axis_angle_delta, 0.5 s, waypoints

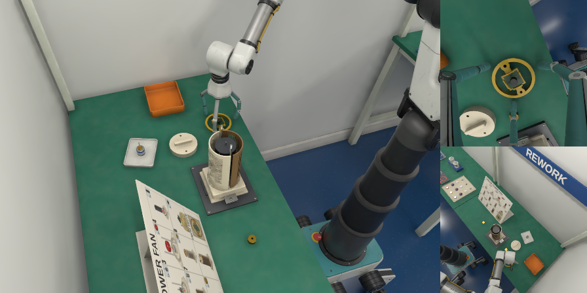R 418 -430 17, 0 0 -100, -54 84 0, 115, tips 0 -63 199, 56 32 199, -55 32 200. Base. Camera 701 428 979, -20 -60 -78, -96 29 3

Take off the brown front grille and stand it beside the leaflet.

position: -0.3 6.3 10.0; rotation: 0.00 -0.01 -1.00 32.2; gripper: 11.4; thumb: 0.0 0.0 0.0; index: 0.0 0.0 0.0; middle: 0.0 0.1 0.0
base: 0.0 0.0 0.0
